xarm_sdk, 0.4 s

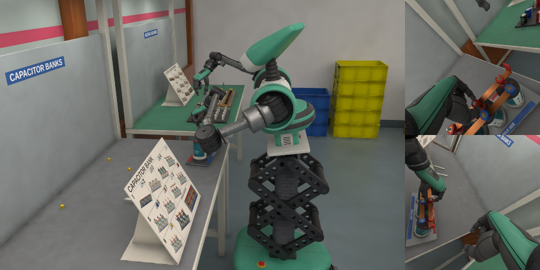R 448 -278 281, 1 1 -100, 76 64 2, 17, tips 15 25 124, 15 69 126, 6 44 74, -10 40 66, -21 39 59. L 412 -66 157, -1 -1 -100, -94 34 0, 7, tips 17 -31 124, 16 -63 126, 7 -44 70, -9 -41 62, -22 -40 56. Base. Camera 85 1673 784, 17 -92 -36, -98 -17 -3
right.set_servo_cartesian([448.3, -277.7, 281.4, 178.9, 0.0, 130.2])
right.set_gripper_position(147)
right.move_thumb(15.0, 24.7, 124.4)
right.move_index(15.3, 68.9, 125.7)
right.move_middle(6.4, 43.9, 73.8)
right.move_ring(-10.0, 40.0, 65.9)
right.move_little(-21.1, 39.4, 59.2)
left.set_servo_cartesian([412.4, -66.4, 157.1, 179.9, -0.6, -110.0])
left.set_gripper_position(64)
left.move_thumb(16.5, -31.3, 123.8)
left.move_index(15.6, -62.7, 125.7)
left.move_middle(6.9, -44.3, 70.1)
left.move_ring(-9.5, -40.9, 61.7)
left.move_little(-21.8, -39.9, 55.9)
base.move(0.0, 0.0, 0.0)

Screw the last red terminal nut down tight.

right.set_servo_cartesian([448.3, -277.8, 281.4, 178.9, 0.0, 130.2])
right.set_gripper_position(150)
right.move_thumb(15.3, 24.3, 124.4)
right.move_index(15.1, 68.4, 125.8)
right.move_middle(6.1, 44.1, 73.7)
right.move_ring(-10.0, 39.9, 65.8)
right.move_little(-21.6, 40.2, 59.1)
left.set_servo_cartesian([412.2, -66.5, 156.8, 179.9, -0.6, -110.0])
left.set_gripper_position(0)
left.move_thumb(11.0, -45.8, 119.9)
left.move_index(19.1, -48.1, 121.3)
left.move_middle(6.9, -44.3, 69.8)
left.move_ring(-9.5, -40.9, 61.1)
left.move_little(-21.6, -39.9, 56.0)
base.move(0.0, -0.1, 0.0)
